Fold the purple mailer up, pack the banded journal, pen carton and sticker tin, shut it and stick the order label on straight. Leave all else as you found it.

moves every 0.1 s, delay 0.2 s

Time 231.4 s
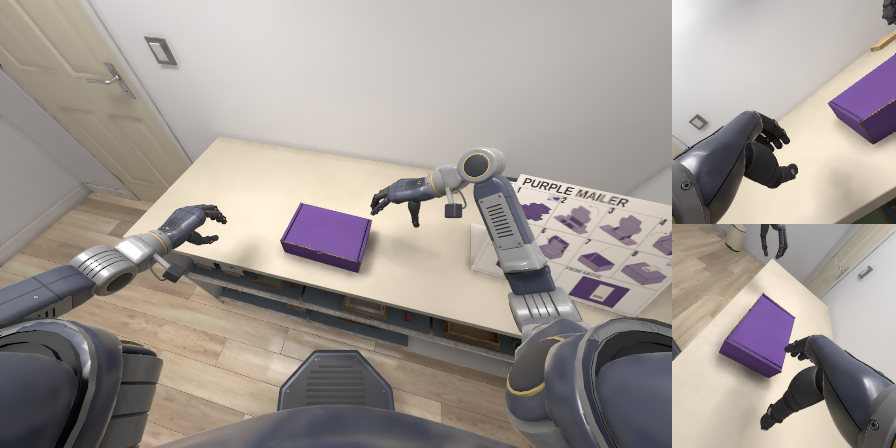C554 R543622341497600502407496538096t515488623i521606624m504606625r488607622l472604602e598611274 L418626336519587546468550419032t515477625i521430625m504429625r488429622l472427609e374553232 E500554

R531493468498502498500 L451502504516503494500e497524510
R530494470499503499500e508501473 L455503504515503494500e498527512
R518497481e508500483 L473502502509502496500
R507499493 L492500500503500499500
hold
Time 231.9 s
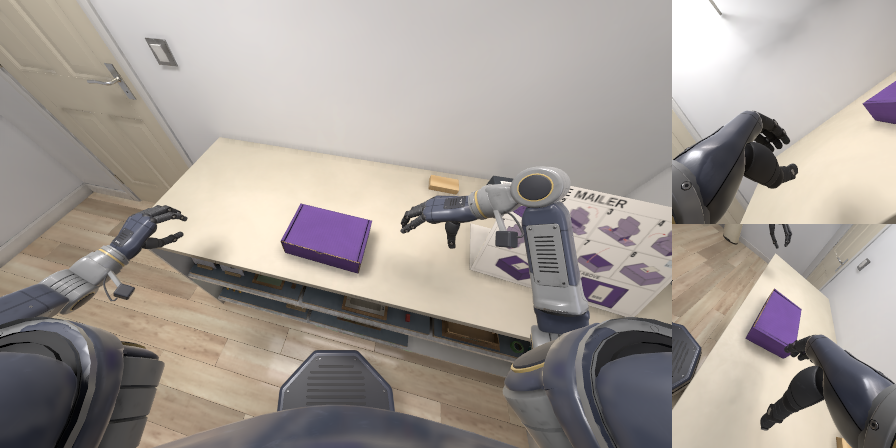C554 R560619324500600501410499543096t515488623i521606624m504606625r488607622l472604602e602615258 L391627340532566568472575440032t515477625i521430625m504429625r488429622l472427609e373561237 E500554

hold
hold
R500500499500500499500 L500499499
hold
L500499499
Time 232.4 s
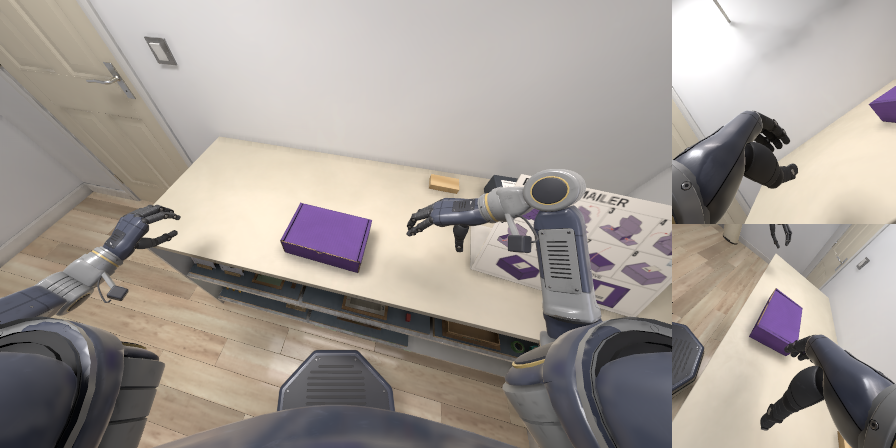C554 R561618322500600500410500543096t515488623i521606624m504606625r488607622l472604602e603614256 L389626340533564569473577442032t515477625i521430625m504429625r488429622l472427609e373562237 E500554

hold
hold
L500499499
B501499495
B502496487
B503493477
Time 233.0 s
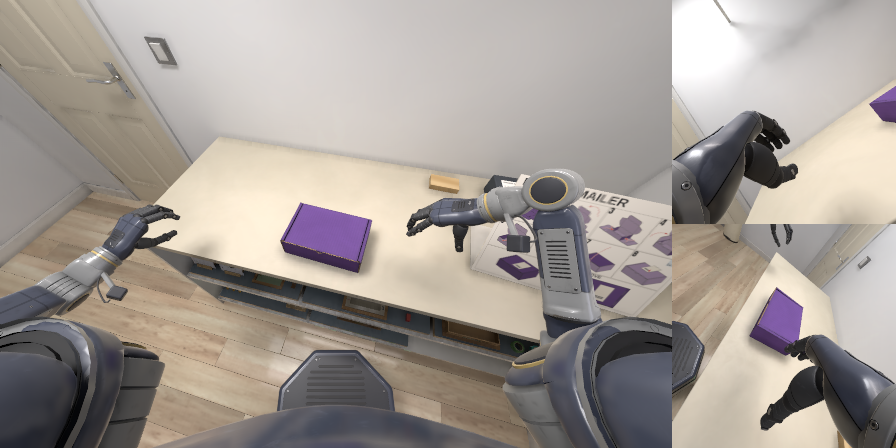C554 R561619322501600500410500543096t515488623i521606624m504606625r488607622l472604602e603614257 L389626340533564569473577442032t515477625i521430625m504429625r488429622l472427609e373562237 E500554

B504490468
B505487459
B506485451
B507483443
B508481437
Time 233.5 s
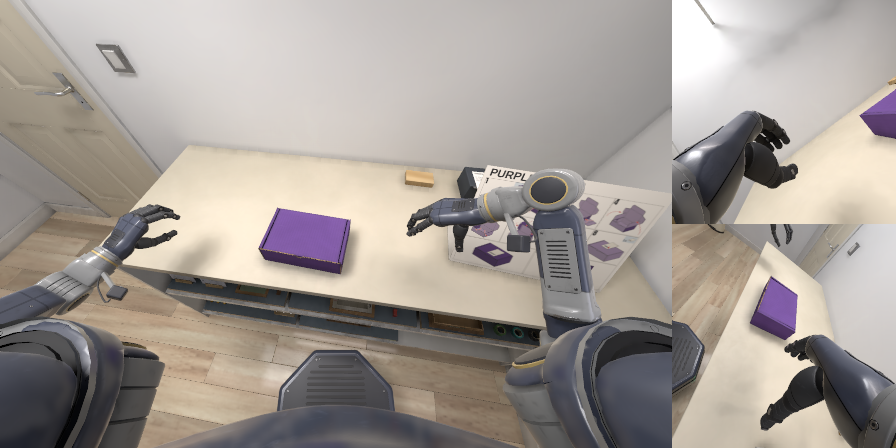C554 R561619322501600500410500543096t515488623i521606624m504606625r488607622l472604602e602614258 L389626340533564569473577442032t515477625i521430625m504429625r488429622l472427609e372562234 E500554

B509479432
B509478427
B509476424
B509476421
B509475420
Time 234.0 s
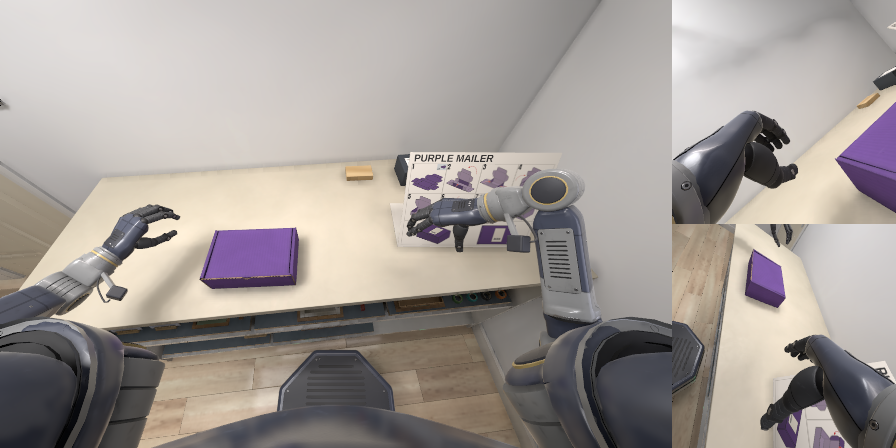C554 R561619322501600500410500543096t515488623i521606624m504606625r488607622l472604602e601614258 L389627340533564569473577442032t515477625i521430625m504429625r488429622l472427609e372562232 E500554

B509475420
B509476422
B509477424
B509478428
B509480433
